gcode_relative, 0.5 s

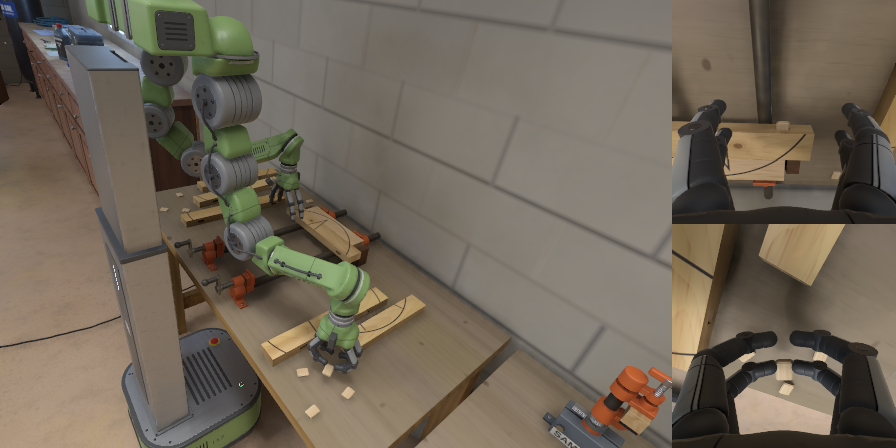R 169 -567 46, 0 0 -100, 49 -87 0, 11, tips 18 -14 130, 18 14 131, -18 16 131, -18 -16 131. L 408 27 117, 0 0 -100, -1 100 0, 126, tips 18 73 147, 18 -73 147, -18 -73 147, -18 73 147. Base. Camera -280 -978 807, 59 62 -52, 77 -63 13

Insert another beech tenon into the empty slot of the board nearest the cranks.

T1 G91 G1 X62.5 Y45.9 Z3.7 A-0.1 B0.1 C28.4 S0.2
T1 M100 (thumb) 0.0 5.5 0.0
T1 M100 (index) 0.0 -7.1 0.1
T1 M100 (middle) 0.0 3.0 1.0
T1 M100 (ring) 0.0 -3.0 0.9
T2 G91 G1 X-0.3 Y87.1 Z-9.3 A-0.1 B0.1 C0.8 S94.0
T2 M100 (thumb) 0.0 -12.5 0.1
T2 M100 (index) 0.0 19.1 0.4
T2 M100 (middle) 0.0 20.0 0.2
T2 M100 (ring) 0.0 -19.9 0.2
